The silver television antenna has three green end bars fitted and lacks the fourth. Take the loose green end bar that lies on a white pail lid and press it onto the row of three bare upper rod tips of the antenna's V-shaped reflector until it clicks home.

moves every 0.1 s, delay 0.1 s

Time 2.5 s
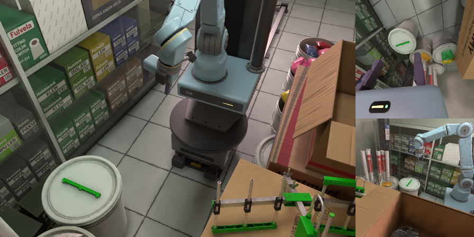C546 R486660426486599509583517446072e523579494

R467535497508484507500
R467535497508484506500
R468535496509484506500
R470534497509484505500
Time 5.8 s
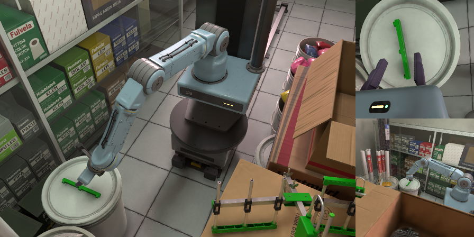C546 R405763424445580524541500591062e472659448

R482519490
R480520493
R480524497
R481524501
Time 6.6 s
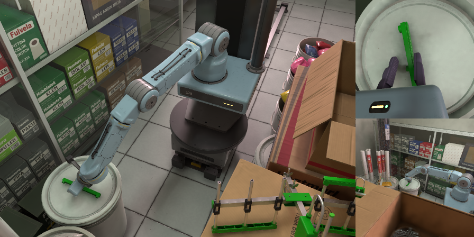C546 R392778421445580525541500591036e465685453

hold
hold
R499500500500500500464
hold
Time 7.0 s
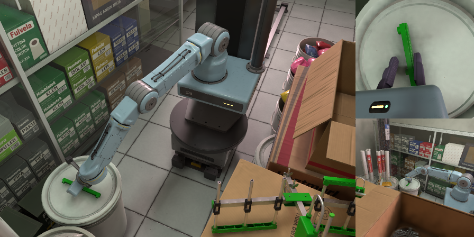C546 R391780421445580525541500591036e465687453

R500500500
hold
hold
hold
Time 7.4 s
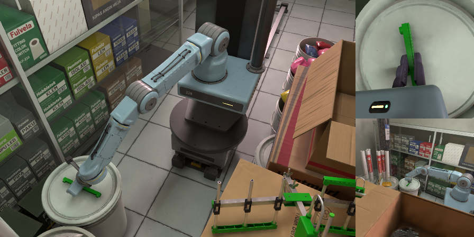C546 R391780421445580525541500591013e465687453

R500499500
R500494500
R500487500
R500478500
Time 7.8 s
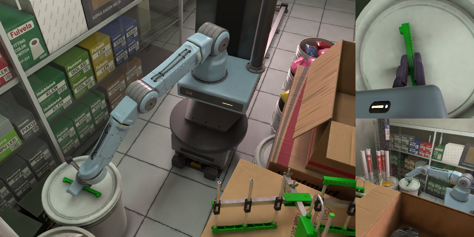C546 R391779421445580525541500591013e465686453

R501473500
R501472500
R500477500
R500487501
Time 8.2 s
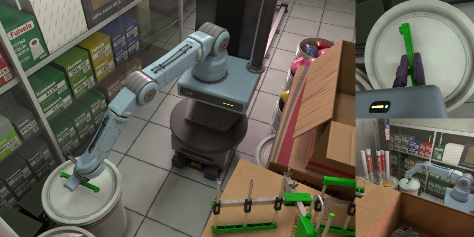C546 R391768421445580524540500591013e465674452

R500495500
hold
hold
R503489501495503498500
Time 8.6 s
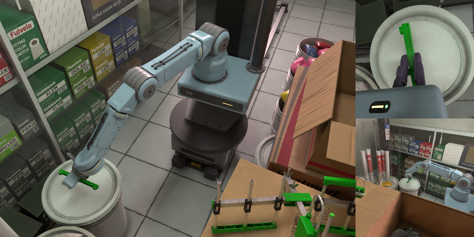C546 R391764421445580525541500591013e465671452

R506476503490506497500
R509465503487507495500e492450517
R514463502485508493500
R516461502484508492500
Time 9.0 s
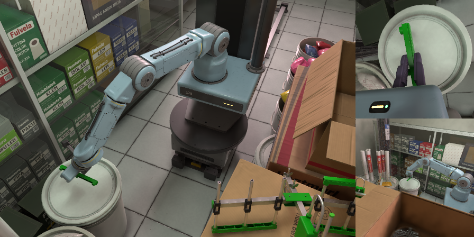C546 R393756422450585518547509588013e463658456

R520461501484507492500
R523461501485506491500
R525461499485506489500
R528460498485505488500
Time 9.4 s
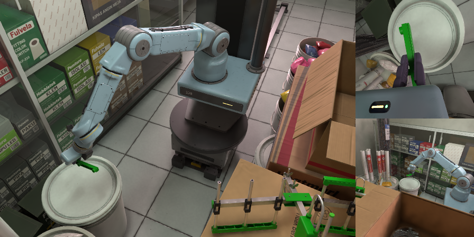C546 R401739422461592502558523579013e462636466

R530462498486504488500
R533462497486503487500
R534464496487503486500
R536464495488502485500
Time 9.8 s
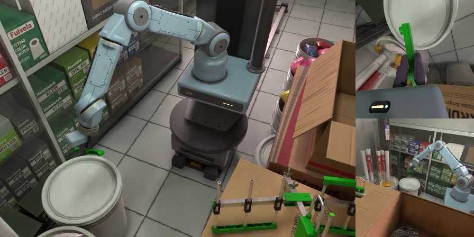C546 R414722421477596483567528569013e461619481

R537465495488501484500
R539465495489501483500
R540466493490501483500
R541468492491500483500
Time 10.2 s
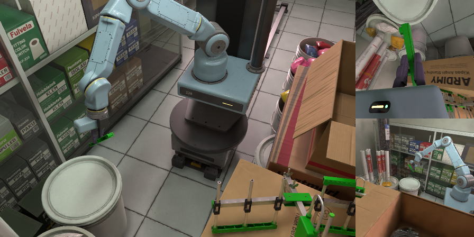C546 R431706419498594467575523562013e461610496

R542468493491499482500
R542469492492499481500
R542470492494499481500
R542472492495499481500
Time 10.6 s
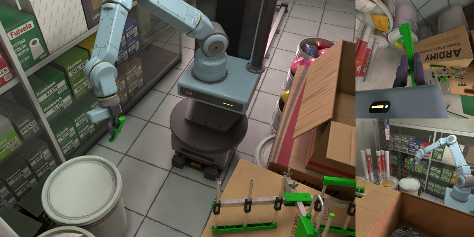C546 R449692415521587455579512560013e459608507

R543472491495500480500
R542473490496500480500
R541474490497499480500
R541475490497499480500
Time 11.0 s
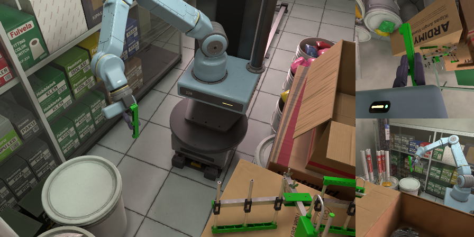C546 R467680412544574449580493560013e458608511

R540476489498500480500
R540477489499500480500
R538479489500500481500
R537479489501501481500
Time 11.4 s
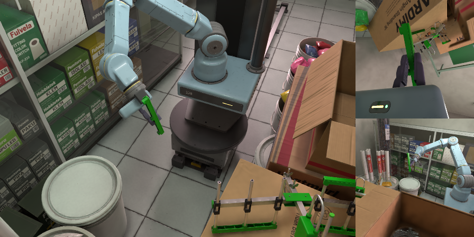C546 R484669407564557448575472561013e455612510

R537480489501502481500
R535482488501502481500
R534482488502502481500
R534483487503502481500
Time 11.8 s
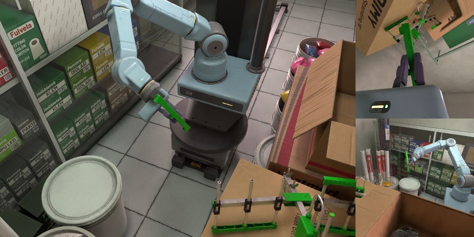C546 R498661403575540447567454559013e452618506

R532484487503503482500
R532485486504503482500
R530485486504503482500
R530487485504504481500
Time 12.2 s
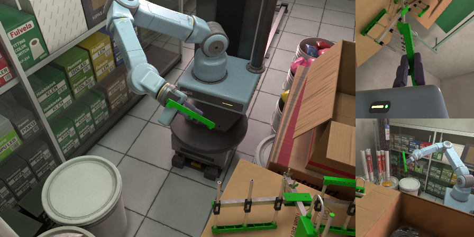C546 R514653396582519445551432553013e449625499

R529488484505505482500
R528489483505505483500
R527490483506505483500
R525491483506505483500
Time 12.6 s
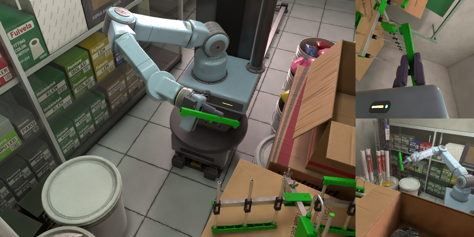C546 R528648389581500441533417545013e446638489

R525491482506506483500
R524492480506506483500
R522494480507506484500
R517496483506506486500
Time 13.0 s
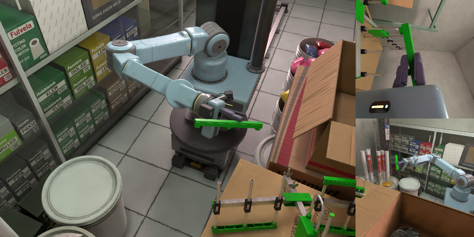C546 R538644380574486434514407535013e448662474

R511497486505505489500
R506499492
hold
hold
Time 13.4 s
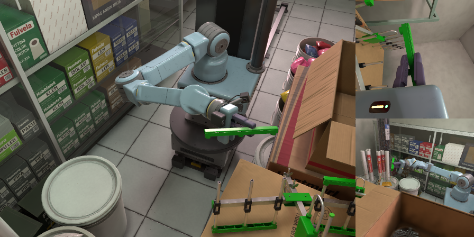C546 R544643374567481428501404527013e455682463

hold
R505504488500501499500
R510508476
R513513471
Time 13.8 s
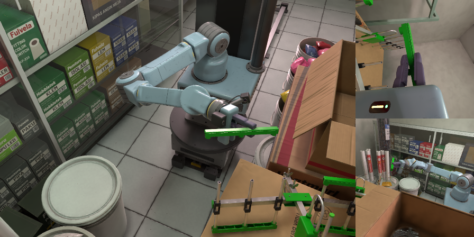C546 R544643374567480428501404527013e456683461

R511515471
R510522473
R507527477
R504526484500501499500
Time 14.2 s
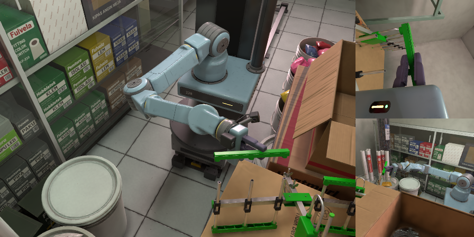C546 R549649361566480428501404527013e464686454

R502521491
R500515495
R499509497
hold
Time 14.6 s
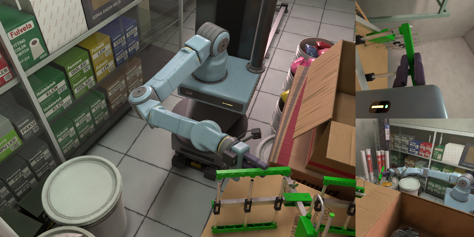C546 R551660355565480427500404527013e467692452

R500502499
hold
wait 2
R501503500
R501505500500499501500
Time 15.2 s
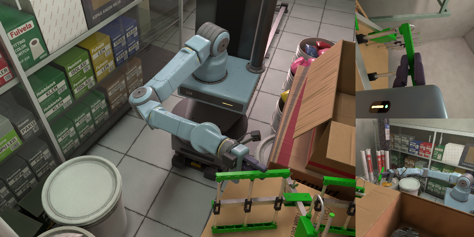C546 R551661355565480427500404527013e468693452

hold
R500500500
hold
hold
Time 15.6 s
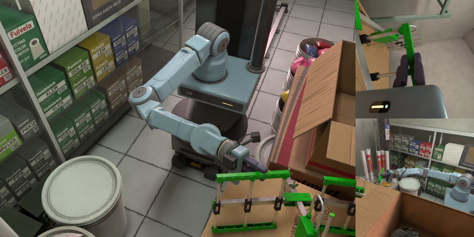C546 R551663355566480428501404527013e467692452

hold
hold
R500501500
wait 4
R500500500501500500500
hold
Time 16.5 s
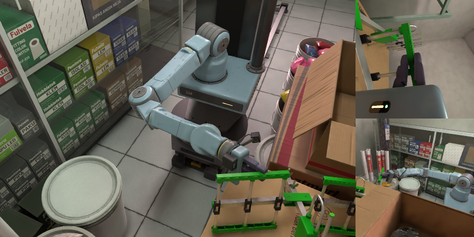C546 R551663355566480428501404527013e467693452

hold
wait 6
R500501500
R500502499
R499504499
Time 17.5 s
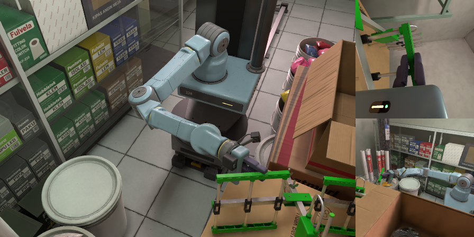C546 R551663355566481428501404526013e467692452

R500505499
R500504499
hold
hold
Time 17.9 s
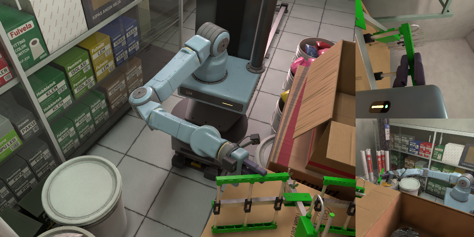C546 R551665354566481428501403526013e467693452

hold
R500503499
R500506498500500499500
R500507498
R500506498
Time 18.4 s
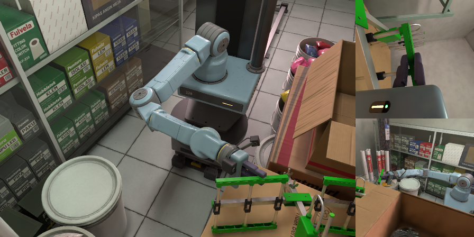C546 R551667354566480428500403526013e468694452

R500506498500500499500
R500507498500500498500
R501509497
R502510497
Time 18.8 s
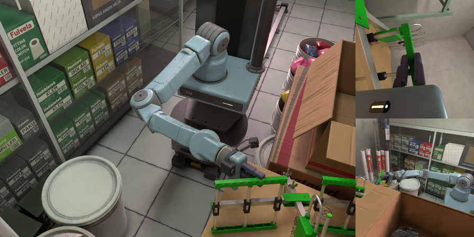C546 R550668353566479428498404527013e468697452

R503510497
R503511497
hold
hold
R503507498
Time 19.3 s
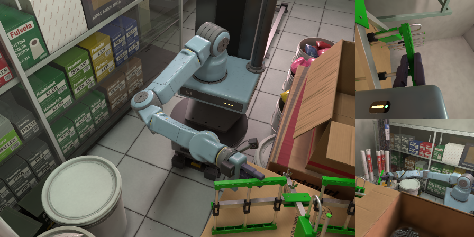C546 R550668353565477428497404528013e469698452

R503503499
R503500500501500502500
R503497501501500503500
R502496501
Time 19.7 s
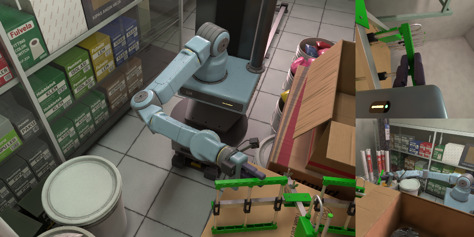C546 R551668353566479428499404527013e469697452

R500495502
hold
hold
hold
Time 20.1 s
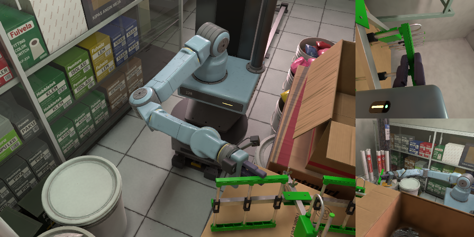C546 R551666354566481427501403526013e468694452

R500500500
R500501499499500499517
hold
hold
hold
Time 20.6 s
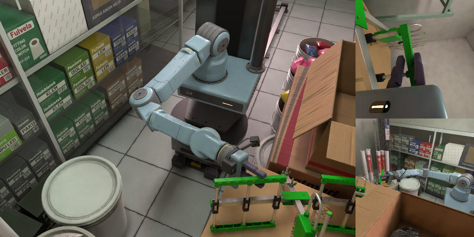C546 R551667353566481427501404526028e468694452

hold
R499499502
R497497505
R490499512
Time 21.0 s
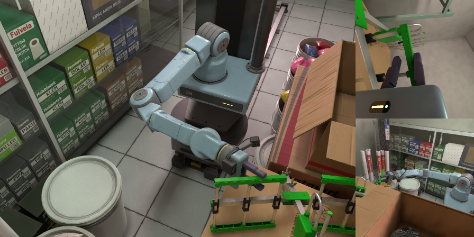C546 R551667354566480427500404527030e468695452

R482503520500500500540
R474505529500500500540
R469505536500500500540
R468501537500500500532
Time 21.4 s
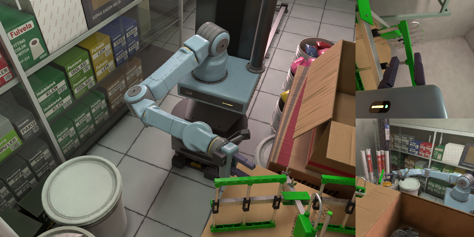C546 R545667360566480427500404526034e460697460

R471497535
R477495528
R486496518
R494498508
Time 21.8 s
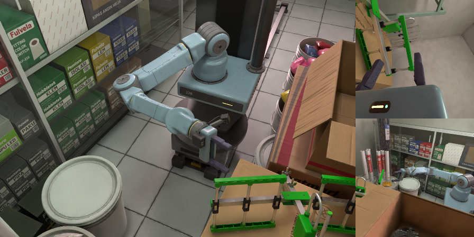C546 R531666377565480427500404527072e448696476

hold
hold
hold
hold
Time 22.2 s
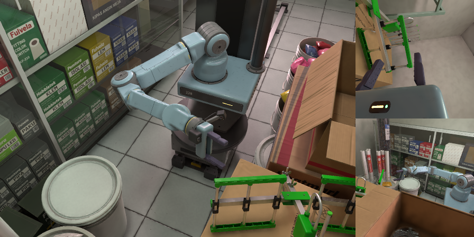C546 R530666379566480427500404527072e447695478

hold
hold
hold
hold
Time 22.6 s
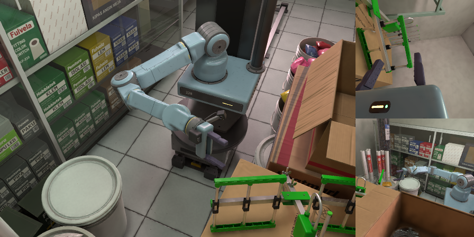C546 R530666379566480427500404527072e447695478

hold
hold
hold
hold
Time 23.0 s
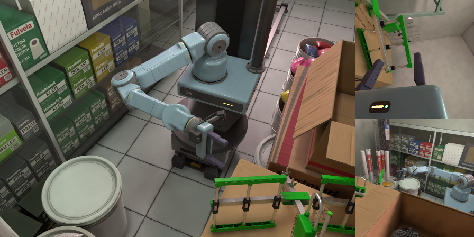C546 R530666379566480427500404527072e447695478

done
